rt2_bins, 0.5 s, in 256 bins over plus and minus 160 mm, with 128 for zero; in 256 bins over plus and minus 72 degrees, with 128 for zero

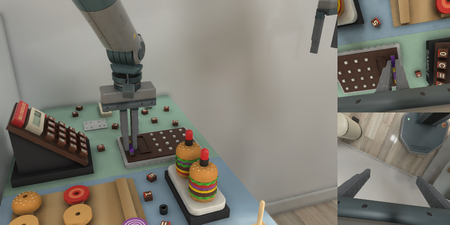R 317 -307 198, 0 0 -100, 0 100 0, 128. L 365 489 42, 8 -2 -100, 31 95 0, 9. Base. Camera -257 807 460, 74 -52 -43, -58 -81 0

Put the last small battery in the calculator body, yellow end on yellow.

0 128 128 128 128 128 128 0 125 129 126 128 128 128 255 128 128 128
